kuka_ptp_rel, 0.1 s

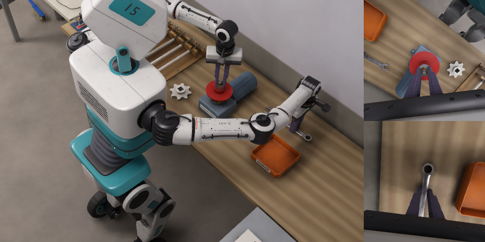R joints 84 41 -89 49 -91 85 -85, 595 -406 13, 0 0 -100, -100 -6 0, 19. L joints 110 -11 -93 65 110 -92 -59, 422 -126 182, 0 0 -100, -70 71 0, 18. Torso joints 357. Base. Camera -497 -899 1495, 41 44 -80, 75 -66 2

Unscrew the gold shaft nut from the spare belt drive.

R: PTP_REL {A1 -0.01, A2 -0.03, A3 0.00, A4 -0.06, A5 0.00, A6 0.00, A7 -0.03}
R: GRIP(43.7)
L: GRIP(0.1)
